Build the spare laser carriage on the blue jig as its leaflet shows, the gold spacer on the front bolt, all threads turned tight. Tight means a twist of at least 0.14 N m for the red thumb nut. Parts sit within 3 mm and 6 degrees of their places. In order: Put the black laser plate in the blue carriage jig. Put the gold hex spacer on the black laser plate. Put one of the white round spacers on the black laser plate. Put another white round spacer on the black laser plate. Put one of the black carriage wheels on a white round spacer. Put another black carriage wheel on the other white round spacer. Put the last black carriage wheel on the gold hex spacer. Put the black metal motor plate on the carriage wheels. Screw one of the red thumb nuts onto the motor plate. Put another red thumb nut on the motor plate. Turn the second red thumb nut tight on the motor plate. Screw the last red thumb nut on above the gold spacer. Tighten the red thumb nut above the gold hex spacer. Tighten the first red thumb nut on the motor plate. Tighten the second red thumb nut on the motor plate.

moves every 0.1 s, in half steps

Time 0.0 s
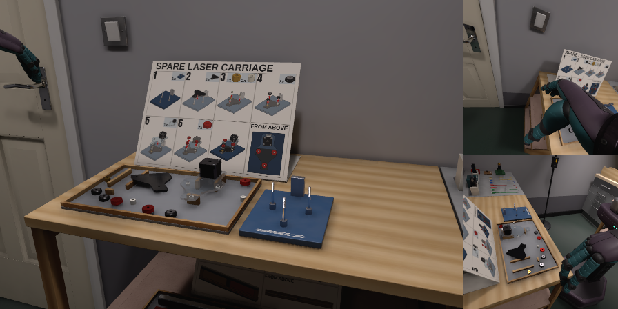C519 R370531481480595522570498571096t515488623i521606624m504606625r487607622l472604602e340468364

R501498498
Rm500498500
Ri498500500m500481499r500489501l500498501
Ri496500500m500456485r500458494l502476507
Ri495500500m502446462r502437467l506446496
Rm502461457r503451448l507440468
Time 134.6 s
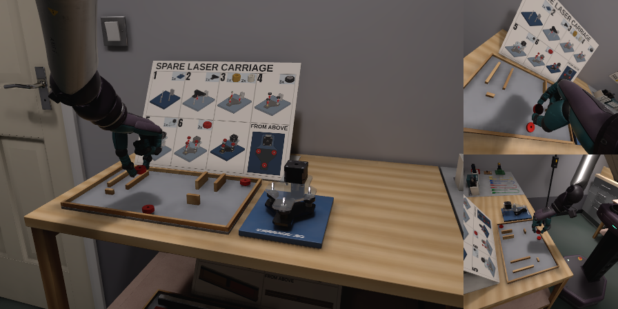C519 R450573445504600509554490583011t516528624i515564625m507544566r490542559l478541553e462467351

R632464470516534494500e510494439
R635472469513536495500e508498450
R637478470509536497500e507502461
R639482472505538496500e507504473
R639486472503538499500e508506481
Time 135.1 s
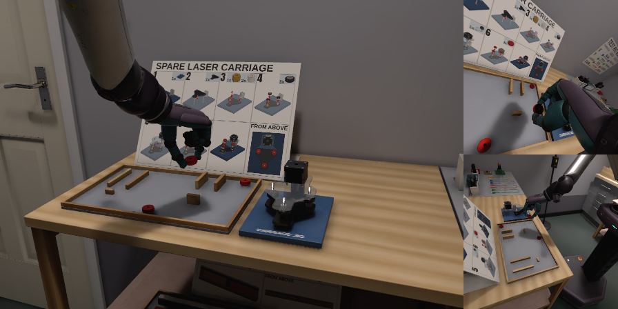C519 R479566439511598517573481565011t516528624i515564625m507544566r490542559l478541553e464467341

R639490472499538502500e508508491
R639492472497538505500e511512498
R640496473493538507500e515518506
R640500473490536510500t500506499m499500501r500500501e522528510
R640504473488534514500e529540515
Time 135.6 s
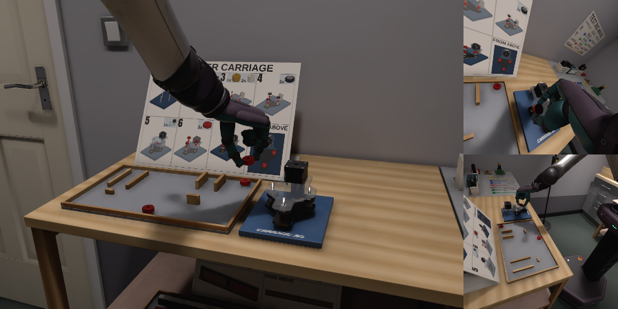C519 R508565434511599511588485544011t516528624i515564625m507544566r490542559l478541553e466470340

R636510475487532515500t500507498i501494499r499500500e535552517
R624514476487528515500m500500499l501500499
R607520479488522514500r500500499
R577526483492514512500i501492498r500500498
R548530490494508508500m500501499
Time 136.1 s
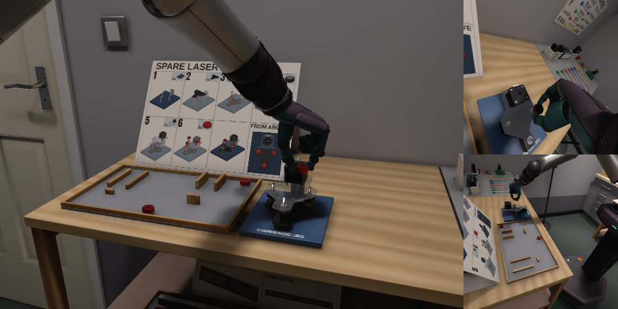C519 R531569429501600502596498528010t516529624i515564626m506544565r490542558l479541553e473480343

R523532494l500501499
R509530497r500501499
R501522498
hold
hold
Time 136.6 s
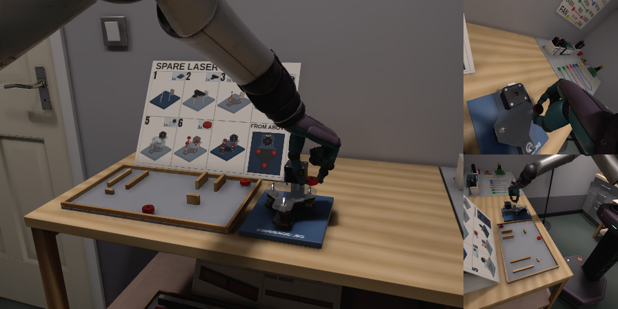C519 R534574429499600500596501527011t516529624i516564625m506545564r490543557l478542552e475485345

hold
R498498499
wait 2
R497498501
R496500502
R496504502
R497508501
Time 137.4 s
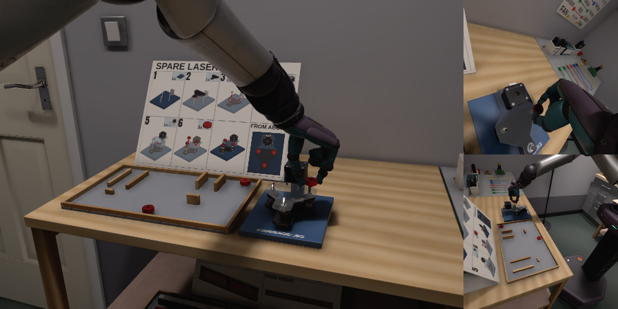C519 R534575429500600500596500527011t516529624i516564625m506545564r490543557l478542552e475485345

R498510499
R498510499
hold
hold
hold
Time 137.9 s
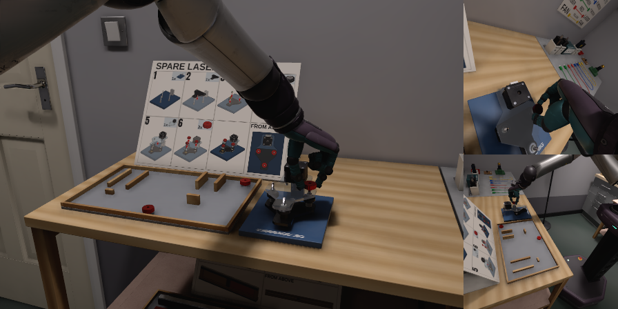C519 R534577429500600500596500527011t516528624i516563625m506545564r490543557l478542552e475486346

Rt500509498m500500499
hold
Rr500500499
R497498498t500507499i500494499
R495498494t500502500i500498500
R491498492t500499500i500501500r500500501
R489498488t500496500i501503500
R486500488t500494500i500504500
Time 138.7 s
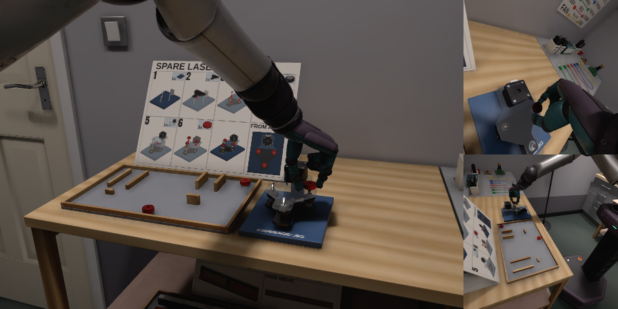C519 R533577428500600500596500527016t516526624i516568626m506545563r490543557l478542552e475485345

R485500487t500497500i500502499
R485498487
R486498488
R485498490i500496499
R484498489i501495499
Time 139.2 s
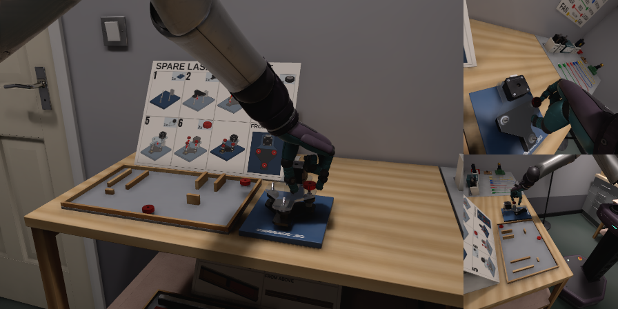C519 R531577426500600500596500527021t516524624i515574626m506545563r490543557l478542552e474483343

R484498489i501493499
R484498489i501492499
R482498490i501490499
R482498490i502490499
R482498495i502491499
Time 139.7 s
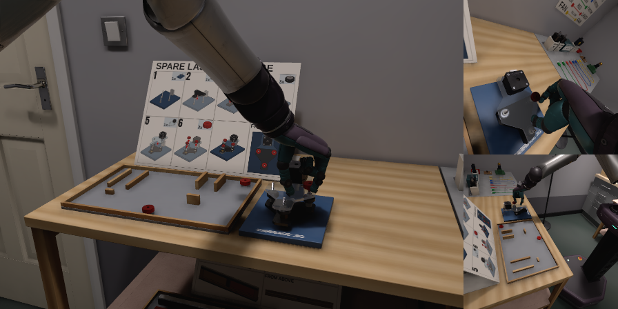C519 R529577423500600500596500527018t516524624i515569625m506545563r490543557l478542552e474481342

R481498499i502493499
R481498504i501495499
R480498508
R483498510i500501500
R486498513
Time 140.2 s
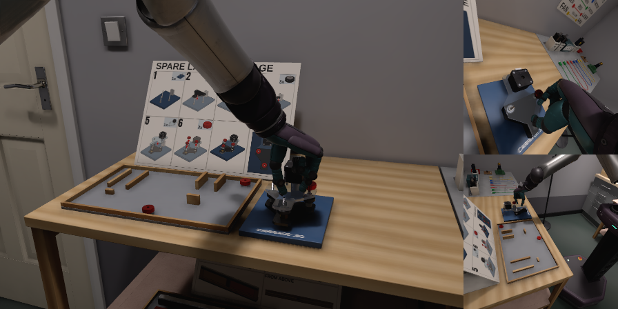C519 R526577424500600500596500527015t516524624i516563624m506545563r490543557l478542552e473480342

R489498512i500504501
R491500513i500505501
R491500516i500505501
R495500518i500506501
R498500518i500507501
